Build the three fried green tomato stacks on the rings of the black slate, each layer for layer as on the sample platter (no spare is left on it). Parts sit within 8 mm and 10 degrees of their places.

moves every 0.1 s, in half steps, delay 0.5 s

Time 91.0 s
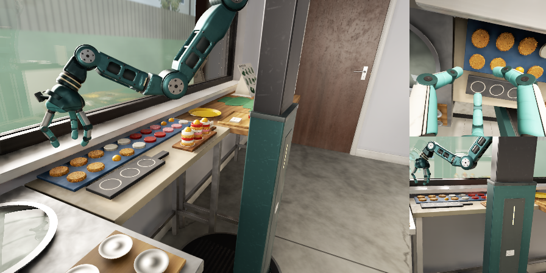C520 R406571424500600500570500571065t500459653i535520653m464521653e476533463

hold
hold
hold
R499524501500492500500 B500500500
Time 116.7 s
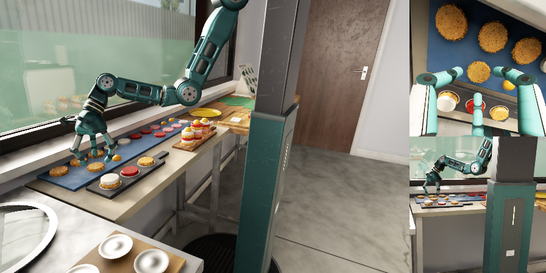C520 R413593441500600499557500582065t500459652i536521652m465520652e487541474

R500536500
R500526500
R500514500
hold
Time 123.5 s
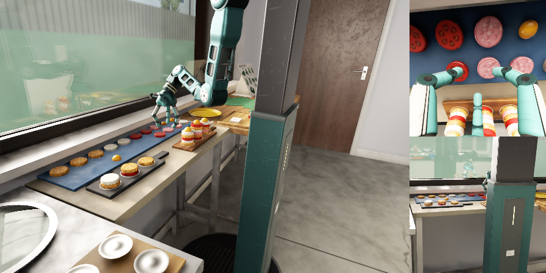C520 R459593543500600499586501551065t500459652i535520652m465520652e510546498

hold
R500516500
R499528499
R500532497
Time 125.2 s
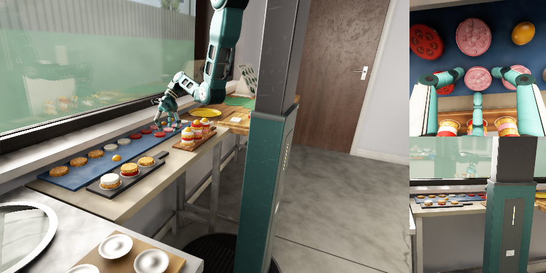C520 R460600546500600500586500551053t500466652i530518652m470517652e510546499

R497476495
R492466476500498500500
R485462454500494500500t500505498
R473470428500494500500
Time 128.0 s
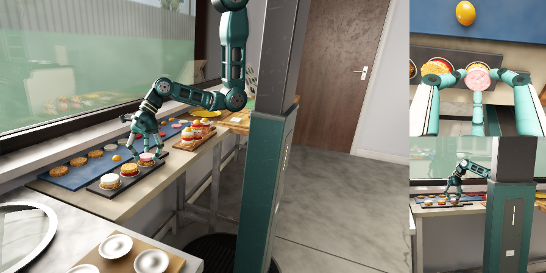C520 R453596456500600500576500565048t500467652i528516652m473516652e529547486

R500500500500498500500t500501500i499500500m501500500
R500500500500496500500t500499500i501501500m499501500
Rt500498500i501501500m498501500
R500496500t500497500i502501500m498501500
R499492501t500497500i502501500m497501500
R500478506t500495500i505503500m494503500
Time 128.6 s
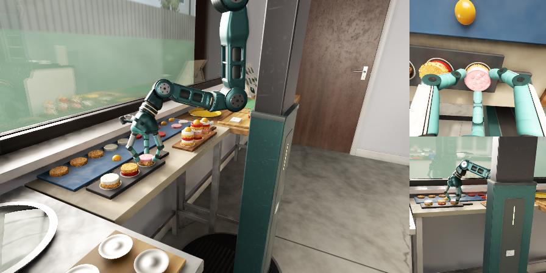C520 R453597456500600500576500565049t500467652i529517652m472516652e529547486

R499466516t500495500i505503500
R500464543
R498472574
R500488596m499501500
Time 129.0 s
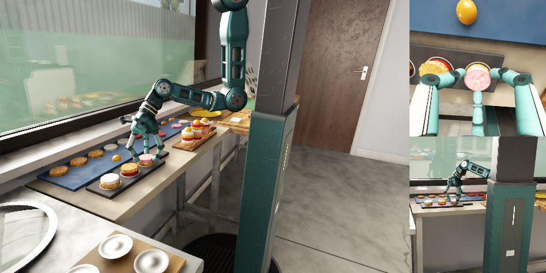C520 R453596456500600500575500566054t500464652i531518652m470517652e529547486

R497498605
R498504608
R496504609
R499506609501502499500
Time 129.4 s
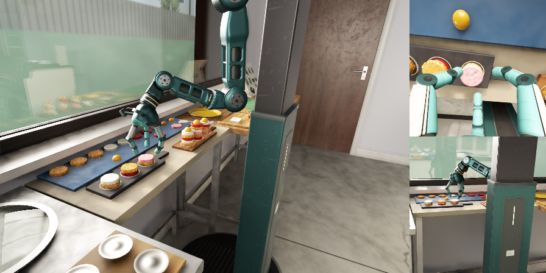C520 R453590464500600500575500566065t500459652i535520652m465520652e530547485

R498506611
R499506609
R496504609
R498506608
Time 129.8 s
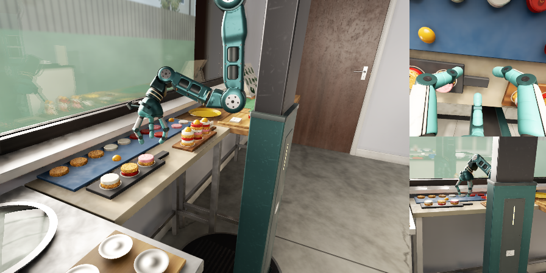C520 R453590486500600499575501566065t500459652i536521652m465520652e528548481

R497508605503502500500
R499514588
R499518567
R499514537
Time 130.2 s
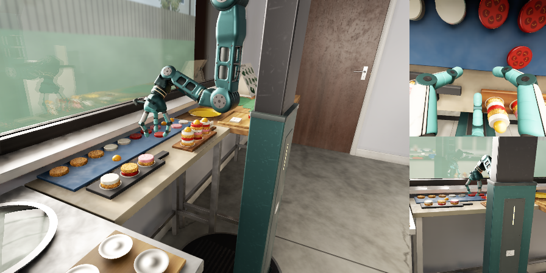C520 R453591508500600499575501566065t500459652i536521652m465520652e519548484

hold
hold
R501498499500500500500
hold
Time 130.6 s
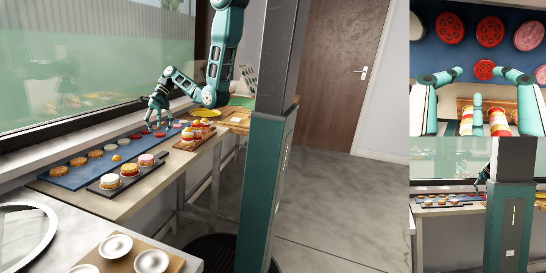C520 R453594526500600500576500565065t500459652i536521652m465520652e512547491

R500500500
R499502501
R499514499
R499528499
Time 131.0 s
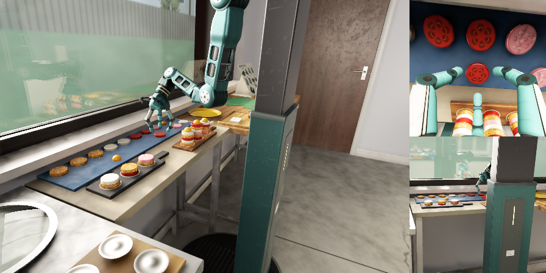C520 R453594528500600500576500565065t500459652i536521652m465520652e511547492

R501532499
R500526500
R500514500
hold
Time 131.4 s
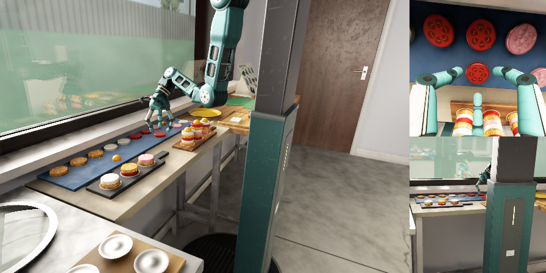C520 R453595528500600500576500565065t500459652i536521652m465520652e511547492

hold
Rt500502500i498499500m502499500
Rt500508500i493496500m507496500
Rt500511500i490494500m510494500
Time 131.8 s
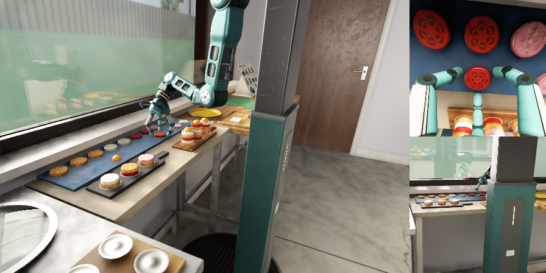C520 R453600528500600500576500565065t500459652i536521652m465520652e511547492

Rt500501500i498499500m501499500
Rt500504499i494497498m505497499
Rt500505498i493496497m506496498
R500498500i492495498m508496498
R500490500
R497478495t500505499
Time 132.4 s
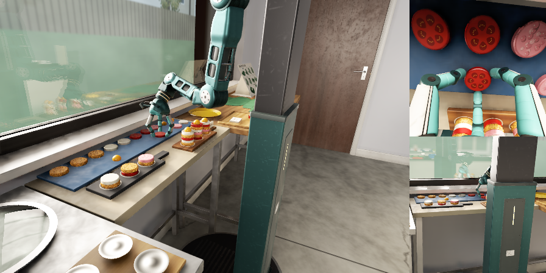C520 R453600528500600500576500565051t500466652i530517653m471517652e511547492

R487466478500496500500
R478460456500494500500
R463470430500494500500
R455484409500494500500
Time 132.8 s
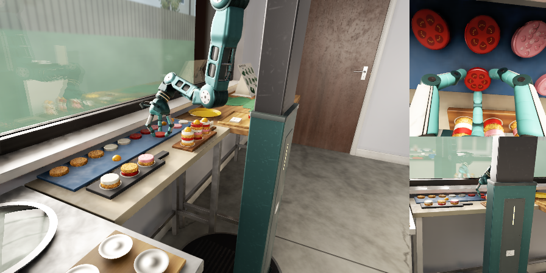C520 R453600528500600500576500565049t500467652i528516652m472516652e511547492

R449492398500492500500
R447494397500492500500
R446494398499494501500
R446494398499494501500
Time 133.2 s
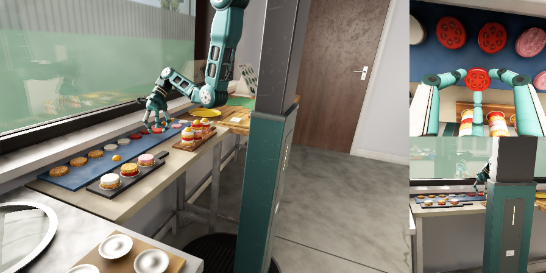C520 R448593520500600500574500567048t500467652i528516652m472516652e511547490

R447494397499492501500
R449496395497492500500
R453496394497494500500
R460494392499494501500
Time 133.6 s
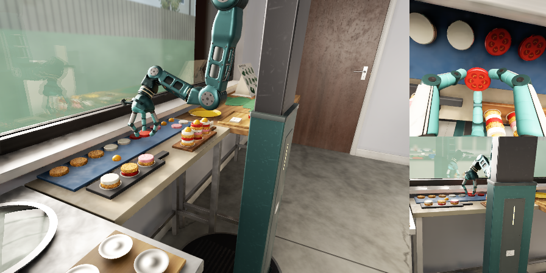C520 R438591499501600501570499571048t500467652i528516652m472516652e510547487

R473492390499494501500
R484492389499494501500
R499492387499492501500
R511492386499492501500
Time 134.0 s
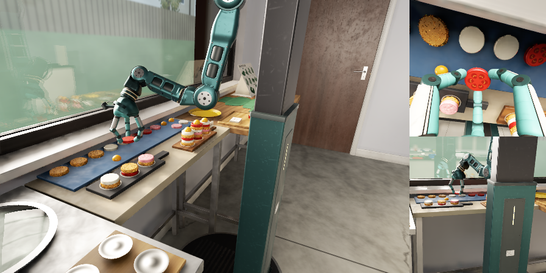C520 R427591478501600500567499574048t500467652i527516652m473516652e502546485

R524492390499492501500
R534492390500494500500
R541494391499494499500
R542496396497494500500
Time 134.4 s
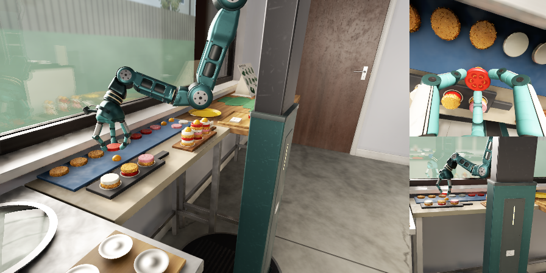C520 R423589455500600500563500578047t500467652i527516652m473516652e497545479

R538504413499494501500
R527512433500496500500
R514522464
R505526488
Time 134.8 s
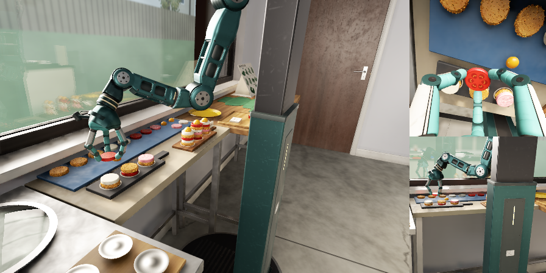C520 R429588432500600501559499581047t500467652i527516652m473516652e497544473

R501526501
R500520503m504496499
Rm504496499
R500502500i496496499m504496499
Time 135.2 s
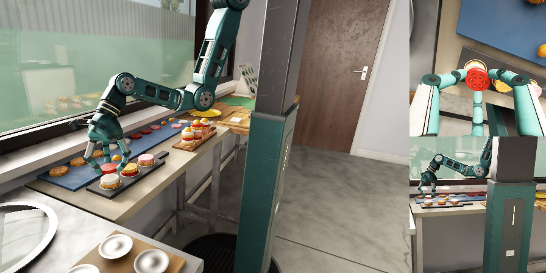C520 R434590418500600501557499582047t500467652i527516652m473516652e498544468

Ri496496498m504496498
Ri496496498m504496498
Rt500504499i497497499m503497499
Rt500501500i499499500m501499500
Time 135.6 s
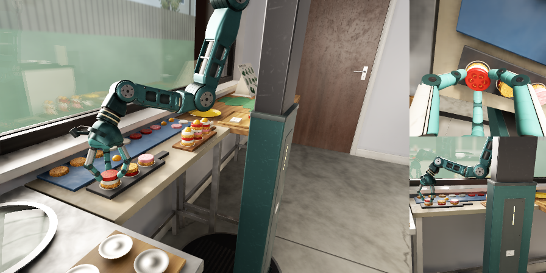C520 R434594418500600500557500582047t500467652i527516652m473516652e499544469

R500500500500502500500t500499500i501500500m499500500
Rt500498500i501501500m499501500
R500500500500502500500t500498500i502501500m498501500
R500498500500502500500t500497500i502501500m498501500
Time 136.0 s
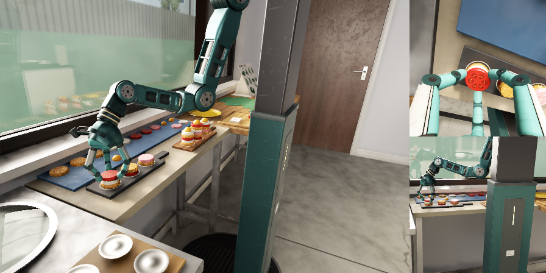C520 R434594418500600500557500582047t500467652i527516652m473516652e499544469

R500492500t500494500i506503500m494503500
R502476507i506504500m494503500
R504462520500502500500
R510464549500506500500m497502500
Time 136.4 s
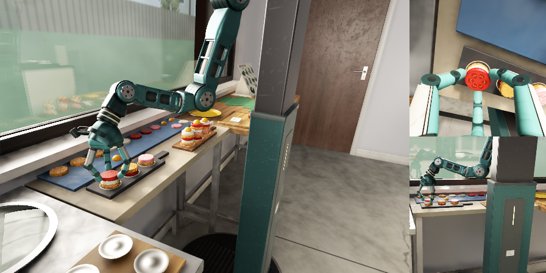C520 R434594418500600500558500582051t500465652i529516652m471517652e499544469

R519476578500508500500
R523490601500508500500
R525498611500508500500
R525504613500510500500
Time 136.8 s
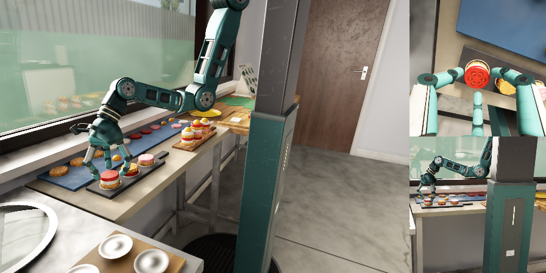C520 R435590419500600500559500581063t500460652i534520652m466520652e499544469

R525506613501510499500
R525506611501510499500
R526504612503508500500
R525504613503508500500
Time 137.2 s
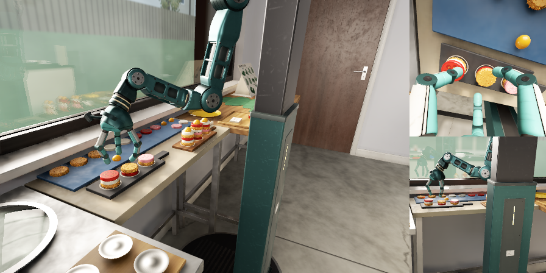C520 R439586438500600499563501577065t500459652i535520652m465520652e508547478

R525506613503510500500
R525506613501510499500
R523506612501510499500
R523504612501508499500
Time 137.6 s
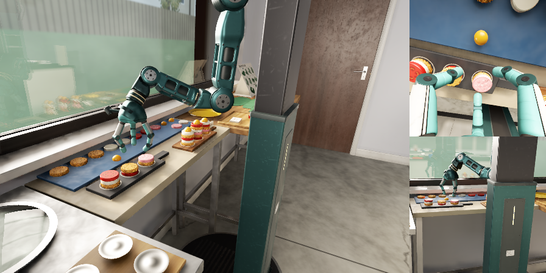C520 R445587461500600499568501573065t500459652i535520652m465520652e520548483

R525506613503508500500
R523506615503508500500
R523506615501510499500
R523504615501510499500
